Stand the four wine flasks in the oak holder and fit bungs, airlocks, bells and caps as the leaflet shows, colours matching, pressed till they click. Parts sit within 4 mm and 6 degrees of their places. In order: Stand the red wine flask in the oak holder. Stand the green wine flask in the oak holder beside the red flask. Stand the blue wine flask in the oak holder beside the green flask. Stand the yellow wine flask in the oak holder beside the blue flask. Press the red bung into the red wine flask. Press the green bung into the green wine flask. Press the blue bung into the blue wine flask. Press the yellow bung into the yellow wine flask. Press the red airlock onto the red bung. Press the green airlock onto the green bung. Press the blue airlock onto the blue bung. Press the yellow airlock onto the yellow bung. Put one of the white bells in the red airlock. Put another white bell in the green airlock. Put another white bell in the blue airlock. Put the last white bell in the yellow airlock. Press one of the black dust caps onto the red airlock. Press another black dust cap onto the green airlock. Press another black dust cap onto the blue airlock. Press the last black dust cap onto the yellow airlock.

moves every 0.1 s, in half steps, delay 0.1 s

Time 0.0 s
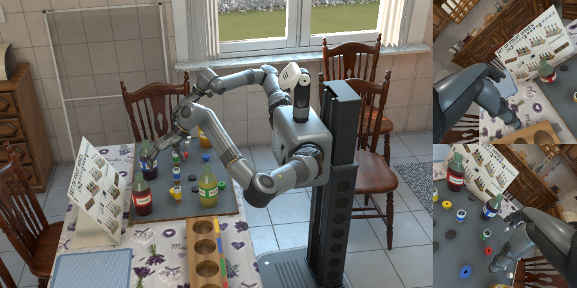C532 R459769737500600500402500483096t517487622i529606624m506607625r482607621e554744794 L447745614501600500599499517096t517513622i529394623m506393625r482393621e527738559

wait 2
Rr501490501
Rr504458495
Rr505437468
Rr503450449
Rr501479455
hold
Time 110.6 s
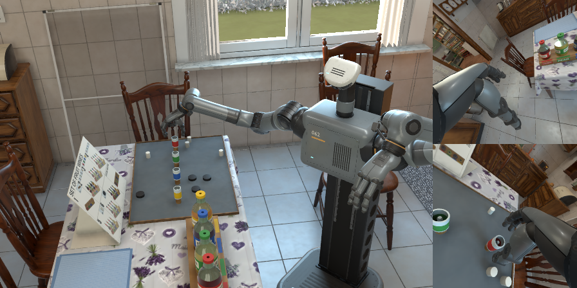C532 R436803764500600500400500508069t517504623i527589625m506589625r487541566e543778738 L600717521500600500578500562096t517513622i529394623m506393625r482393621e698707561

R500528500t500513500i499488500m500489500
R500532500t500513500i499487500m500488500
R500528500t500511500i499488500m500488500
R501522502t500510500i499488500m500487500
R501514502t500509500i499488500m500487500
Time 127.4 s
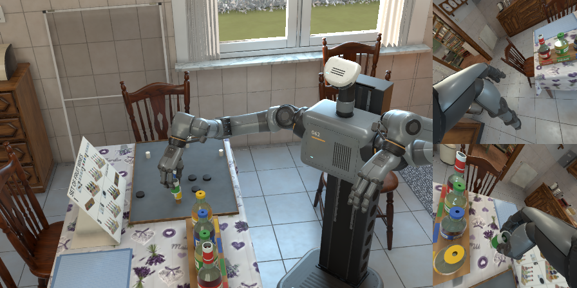C532 R454760601500600501449501414023t516525623i525566625m506564624r486543556e498757695 L600717521500600500578500562096t517513622i529394623m506393625r482393621e698707561

R562486386497478500500
R563488387498480501500t504528491i499484495m500488495
R564490389498482501500
R563494390499482498500
R557496402499486498500
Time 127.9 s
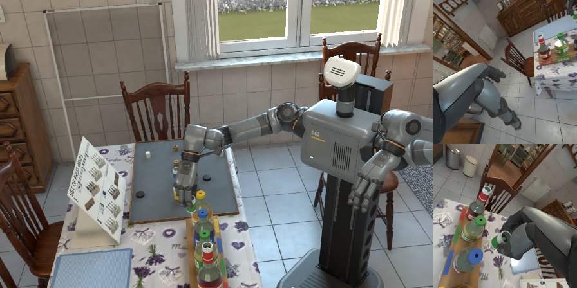C532 R472756567500600501467501406023t516525623i525566625m506564624r486543556e496754665 L600717521500600500578500562096t517513622i529394623m506393625r482393621e698707561

R549500418498490501500
R535506444498492501500
R522510466
R509508486497498500500t504524493i499486496m500490496
R502506496t503518495i499488497m500492497
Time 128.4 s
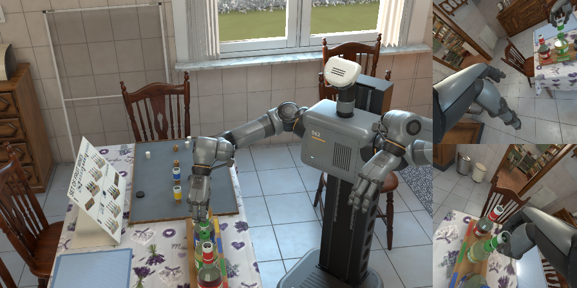C532 R480758553500600500473500404023t517525623i525566625m506564624r486543556e498753654 L600717521500600500578500562096t517513622i529394623m506393625r482393621e698707561

hold
hold
Rt502519495
hold
Rt502522494i499487496m500491497
R498504501t503524492i499486495m500490496
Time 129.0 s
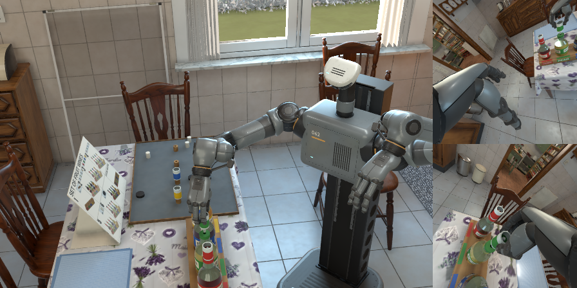C532 R480758553500600500473500404024t517525623i525566625m506564624r486543556e498754654 L600717521500600500578500562096t517513622i529394623m506393625r482393621e698707561

R497510502499500498500t503525492
R497514502
R498516501499500498500
R500528500
R502536499
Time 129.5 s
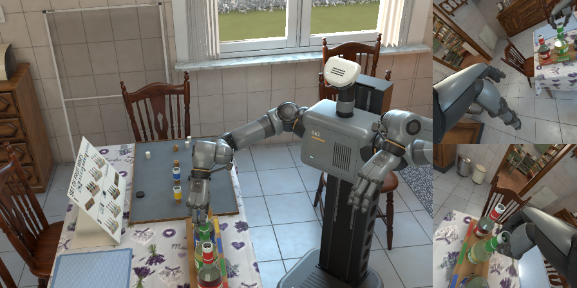C532 R480761554501600499473499404023t517525623i525566625m506564624r486543556e498755655 L600717521500600500578500562096t517513622i529394623m506393625r482393621e698707561

R502534499
R500526500
R501522502t503526492i499485496m500489496
R500526500t503529490i499483495m500488495
R497526500t504532488i498481494m500486495
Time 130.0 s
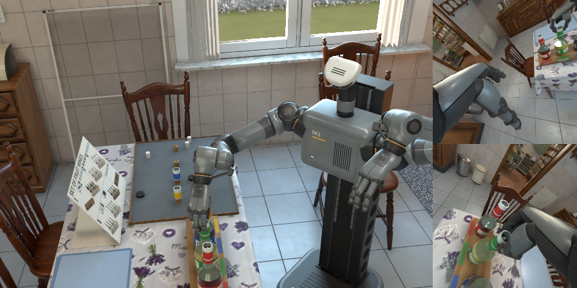C532 R480766553501600498473498404023t517526623i525566625m506564624r486543556e499759657 L601716522500600500578500562096t517513622i529394623m506393625r482393621e698706561

R497524500t504534487i498480493m500485494
R500514500t504533487m500484493
R500506500
R499504498
hold
